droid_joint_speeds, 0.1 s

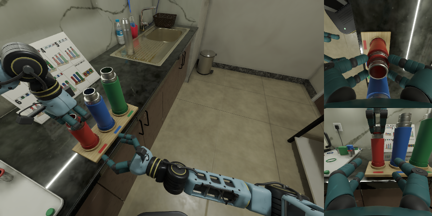R joints 20 28 -73 120 -33 -15 149, 340 153 937, 43 90 0, 90 -43 0, 69, tips 19 -42 131, 19 43 132, -19 42 131, -19 -43 132. L joints 99 72 -86 120 -81 99 112, 401 283 1006, 0 0 -100, 45 89 0, 35, tips 19 25 110, 19 -26 110, -19 -26 110, -19 26 110. Torso joints 668. Base. Camera 132 -1 1367, 68 -2 -74, -3 -100 0

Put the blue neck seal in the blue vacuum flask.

[0.00, 0.00, 0.00, 0.00, 0.00, 0.00, 0.00, 0.38, 0.000, 0.000, 0.000, 0.000, 0.000, 0.000, 0.000, 0.000, 0.000, 0.000, 0.000, 0.000, 0.08, -0.03, 0.07, -0.04, 0.09, 0.11, 0.01, 0.69, 0.000, 0.000, 0.000, 0.000, 0.000, 0.000, 0.000, 0.000, 0.000, 0.000, 0.000, 0.000, 0.000, 0.000, 0.000, 0.00]
